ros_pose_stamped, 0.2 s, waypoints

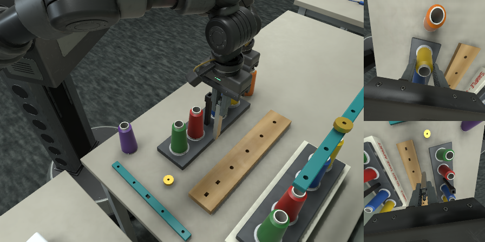R 609 -175 229, 0 0 -100, -90 44 0, 13. L 622 70 123, 0 0 -100, 90 -44 0, 40. Base. Camera 657 -658 715, -19 64 -75, 96 28 0
right_pose: {position: {x: 0.6094, y: -0.1751, z: 0.2289}, orientation: {x: 0.527, y: -0.850, z: 0.001, w: 0.000}}
right_gripper: {position: 0.0133}
left_pose: {position: {x: 0.6218, y: 0.0696, z: 0.1230}, orientation: {x: 0.849, y: 0.528, z: -0.001, w: 0.000}}
left_gripper: {position: 0.0404}
base: {forward: 0.0000, left: 0.0000, turn_left: 0.000}

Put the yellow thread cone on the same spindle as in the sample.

right_pose: {position: {x: 0.6091, y: -0.1750, z: 0.2293}, orientation: {x: 0.527, y: -0.850, z: 0.001, w: 0.000}}
right_gripper: {position: 0.0000}
left_pose: {position: {x: 0.6217, y: 0.0696, z: 0.1154}, orientation: {x: 0.849, y: 0.528, z: -0.001, w: 0.001}}
left_gripper: {position: 0.0564}
